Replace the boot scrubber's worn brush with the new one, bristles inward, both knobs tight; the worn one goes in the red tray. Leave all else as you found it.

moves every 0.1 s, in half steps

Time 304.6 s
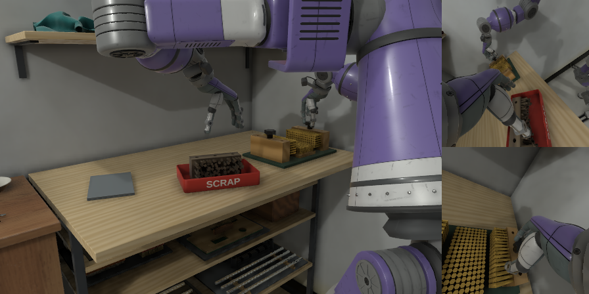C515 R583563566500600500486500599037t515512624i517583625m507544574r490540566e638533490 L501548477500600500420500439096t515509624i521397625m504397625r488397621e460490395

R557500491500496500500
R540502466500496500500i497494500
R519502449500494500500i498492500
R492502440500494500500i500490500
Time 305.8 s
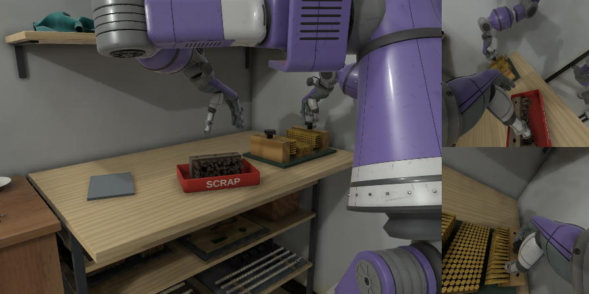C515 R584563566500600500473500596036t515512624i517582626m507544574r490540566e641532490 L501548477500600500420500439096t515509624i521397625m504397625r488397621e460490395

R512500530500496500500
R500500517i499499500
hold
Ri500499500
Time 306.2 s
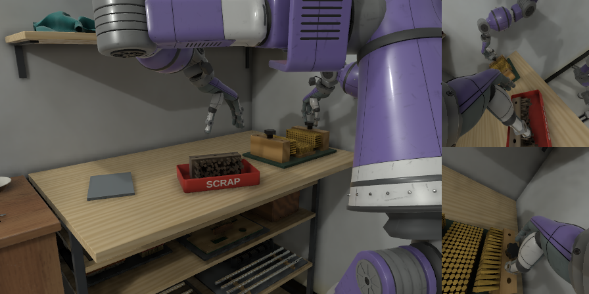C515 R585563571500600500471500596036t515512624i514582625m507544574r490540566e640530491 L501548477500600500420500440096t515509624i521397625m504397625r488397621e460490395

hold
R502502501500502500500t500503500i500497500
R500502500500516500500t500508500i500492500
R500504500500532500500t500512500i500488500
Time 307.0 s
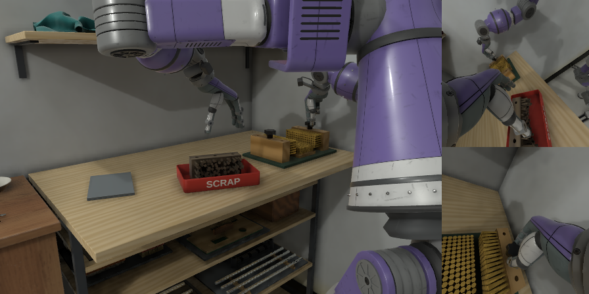C515 R585564571500600500508500600020t515523625i515571626m507544574r490540566e634532491 L501548477500600500420500440096t515509624i521397625m504397625r488397621e460490395

R500500500500524500500t502514496i503483495m500500497r500500497
R500500500500512500500t502516496i503481495
R501498498500516500500t502518495i502480494m500500497r500500497
R501498498500532500500t502512498i501486497m500500497r500500497
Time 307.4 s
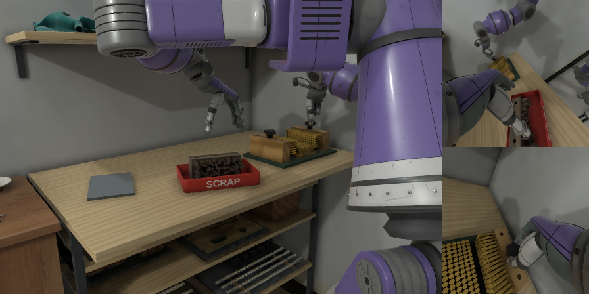C515 R585564571500600500522500598017t515524624i515569625m507544570r490540562e630531491 L501548477500600500420500440096t515509624i521397625m504397625r488397621e460490395

R500498500500554500500t502509498i501488497m500500497
R500498500500572500500t502512498i502486497m500500497r500500497
R499500497501572498500t502514497i502484496m500500497e435464515
R499500497501566498500t502517496i502482495m500500497r500501497e444450520
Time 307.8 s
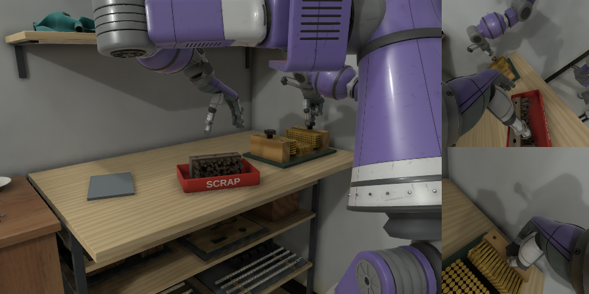C515 R585564571500600500564500577018t514524624i516570625m507544566r490541559e619527493 L501548477500600500420500440096t515509624i521397625m504397625r488397621e460490395

R499500497500560500500t503518495i502480494m500500497e449440522
R501500498500556500500t505518495r500501498e446436521
R501498498498538499500m500501498r500501498
hold
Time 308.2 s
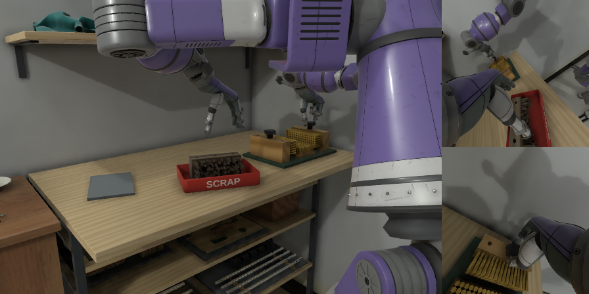C515 R585564571500600500585500552018t515525624i516569625m507544563r490542556e609516496 L501548477500600500420500440096t515509624i521397625m504397625r488397621e460490395

Rt504515496i502482495r500501499
Rt503518495i502480494
Rt502513497i501485496
Rt500505499i500495499
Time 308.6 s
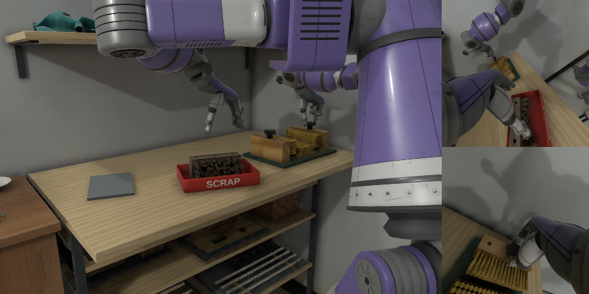C515 R585564571500600499585500552019t515524624i515570625m507545563r490543556e608515496 L501548477500600500420500440096t515509624i521397625m504397625r488397621e460490395

Rt500499500i501500500
Rt500499500i501501500
Rt500498500i500501500
Rt500498500i500502500
Rt500494500i500505500m500499502r500499502
Ri500506500m500499506r500499505
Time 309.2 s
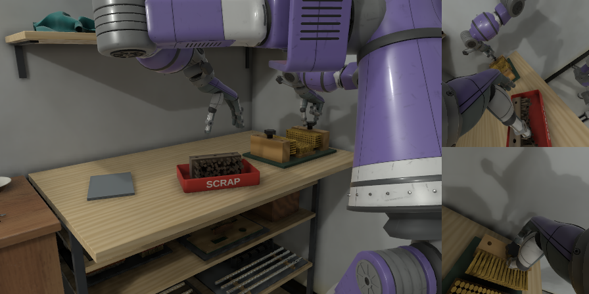C515 R585564571500600499585500552025t515520624i516575625m507544564r490542557e608515496 L501548477500600500420500440096t515509624i521397625m504397625r488397621e460490395

Ri499504500r500498507
Rm500500506r500498506
R502500501502498501500m500500506r500499505
R501500503502486501500r500500504e528512504
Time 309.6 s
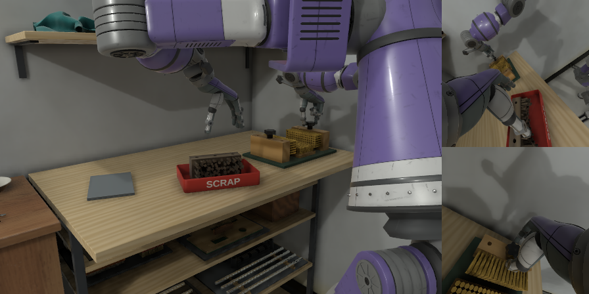C515 R585564571500600500585500553029t515517624i515578625m507544571r490540563e609515496 L501548477500600500420500440096t515509624i521397625m504397625r488397621e460490395

R502500501500468500500
R501502498498444499500e578530503
R501502498500426500500
R500502500500412500500
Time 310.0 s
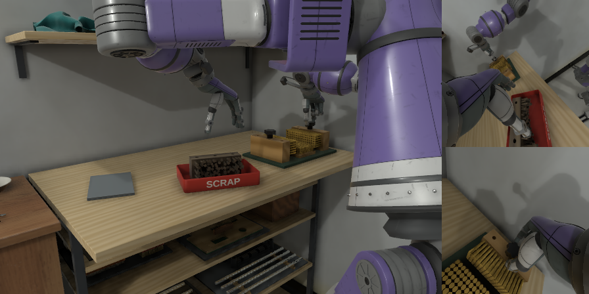C515 R585564571501600500555500584029t515517624i515578625m507544574r490540566e623521497 L501548477500600500420500440096t515509624i521397625m504397625r488397621e460490395

R500500500499406502500
R500498500500412500500
R500500500500428500500
R500500500499458502500
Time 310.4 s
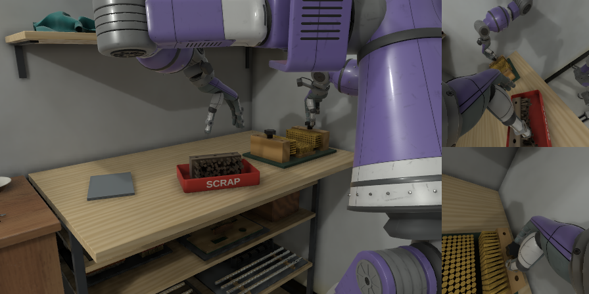C515 R585564571501600500500500600029t515517624i515578625m507544574r490540566e639525495 L501548477500600500420500440096t515509624i521397625m504397625r488397621e460490395

hold
hold
hold
Rt500505500i500494500
Rt500511500i500488500
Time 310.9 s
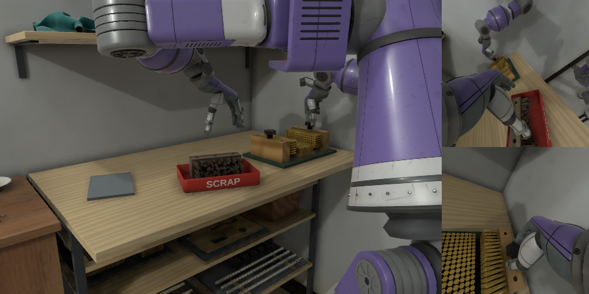C515 R585564571500600500497500600028t515517624i515577625m507544574r490540566e641525495 L501548477500600500420500440096t515509624i521397625m504397625r488397621e460490395

Rt500511500i500488500
Rt500502500i501497499
Rt501505499i502492498m500500499r500500498
R500500500t501513496i502485495m500500497r500500497
Rt501517495i502481495
Rm500500497r500500497
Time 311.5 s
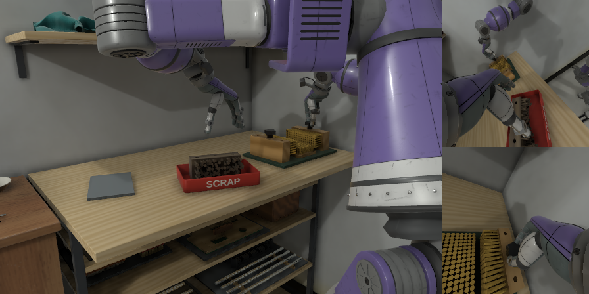C515 R585564571500600500498500600017t515525624i515570625m507544571r490541563e641525495 L501548477500600500420500440096t515509624i521397625m504397625r488397621e460490395

R500498500500508500500t502518496i503480495m500500497r500500497
R500498500500522500500m500500497
R500498500500544500500m500500497r500500497
R498500499500564500500
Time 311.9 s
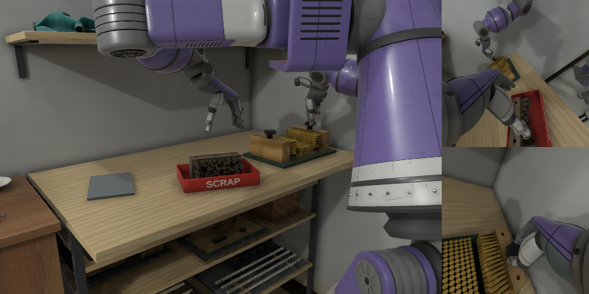C515 R585564571500600500519500598017t514525624i516569625m507544567r490541560e637525495 L501548477500600500420500440096t515509624i521397625m504397625r488397621e460490395

R500500500501578498500t504519495m500500497r500501497
R501498498501584498500
R501498498501588498500
R501500498500586500500t507519495m500501498r500501498e404444512
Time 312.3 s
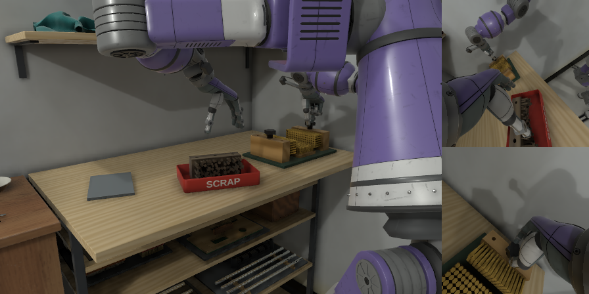C515 R585564571500600500571500570017t510525624i517569625m507544565r490542557e620522496 L501548477500600500420500440096t515509624i521397625m504397625r488397621e460490395

R501500498500568500500t510519495
R501498496499536497500
R501498498500488500500t514519495m500501499r500501499
hold
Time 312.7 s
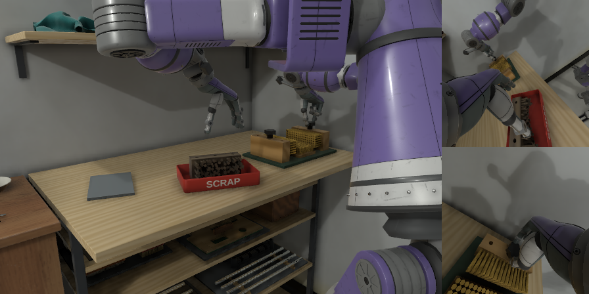C515 R585564571500600501580500560018t510525624i517569625m507545563r490543556e612515497 L501548477500600500420500440096t515509624i521397625m504397625r488397621e460490395

hold
hold
Rt512520495i500482495
Rt509513497i500488497
R500498500t502503500i500497500
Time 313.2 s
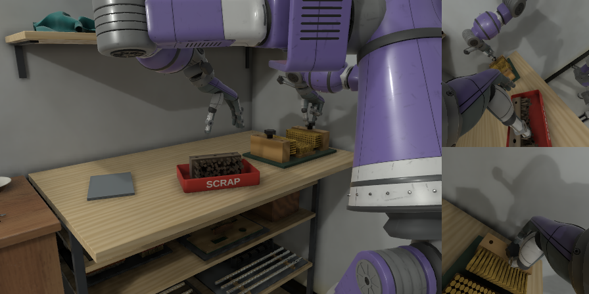C515 R585564571500600500579500561018t511525624i516569626m507546563r490543555e614517497 L501548477500600500420500440096t515509624i521397625m504397625r488397621e460490395

Rt500499500i501501500
R500496500t500499500i500501500e502490505
R500494500t500498500i500502500e504488506
R500490500t501498500i500502500
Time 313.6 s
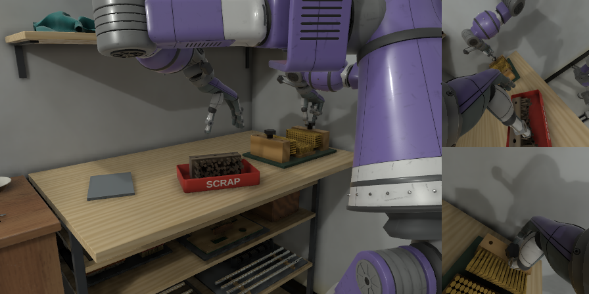C515 R585563571500600500579500561022t510522624i517572626m507546563r490543555e615516498 L501548477500600500420500440096t515509624i521397625m504397625r488397621e460490395

R500484500t502493500i500507500m500499503r500499503
R499474497500498500500t503491500i499508500m500499506r500499505
R495468496500492500500t503493500r500499505
R487466489500478500500i498503499m499500506r500499505
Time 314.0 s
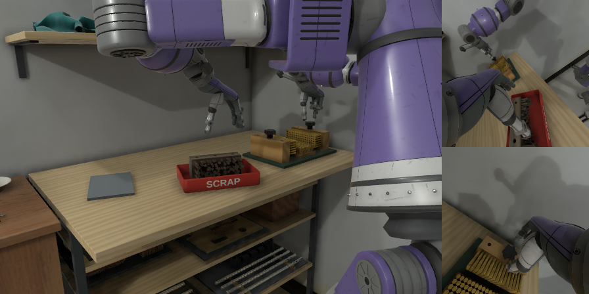C515 R584557571500600501577500564033t514514624i516580626m507544568r490542560e616514499 L501548477500600500420500440096t515509624i521397625m504397625r488397621e460490395

R477472481500460500500m499499505r500499505
R464482472498438499500m500499505r500499505
R454492464498420499500t501500500r500499503e563522496
R447500457500408500500r500499502e566520494
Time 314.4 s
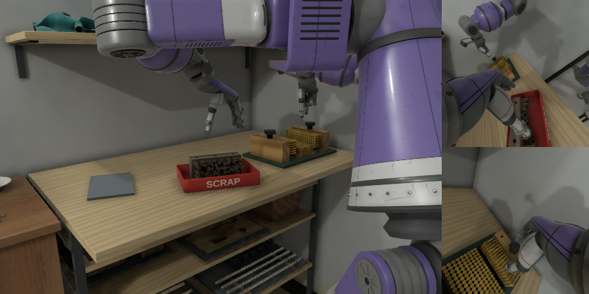C515 R576554564500600500539500592034t514513624i515580625m507543574r490541565e626518498 L501548477500600500420500440096t515509624i521397625m504397625r488397621e460490395

R446502455500404500500e562516493
R443504453500400500500e551512493
R442504455497400501500e540506496
R440504455497398501500e531500497
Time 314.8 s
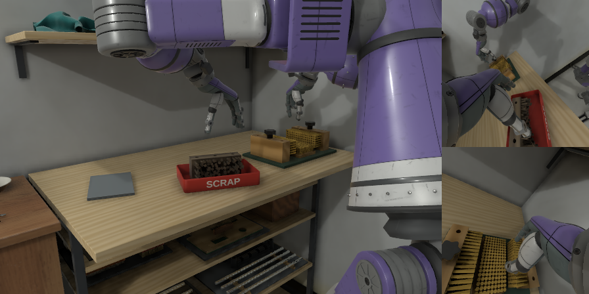C515 R564555554501600500468500595034t515513624i515580625m507543574r490540566e637521497 L501548477500600500420500440096t515509624i521397625m504397625r488397621e460490395

R442502455499402502500e517494500
R442502455499400502500
R441502457499400502500
R441504457497400501500
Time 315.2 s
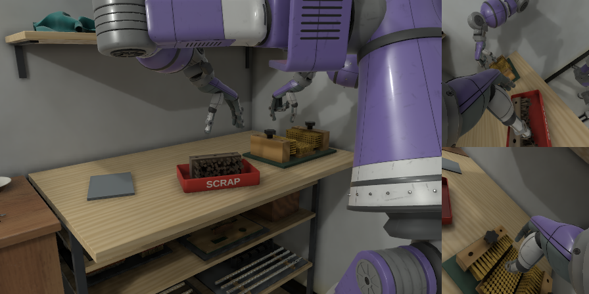C515 R552555545501600500413501550034t515513624i515580625m507543574r490540566e638519498 L501548477500600500420500440096t515509624i521397625m504397625r488397621e460489395

R443502458497406501500
R450502462499414502500
R458500470499428502500
R472502479500450500500
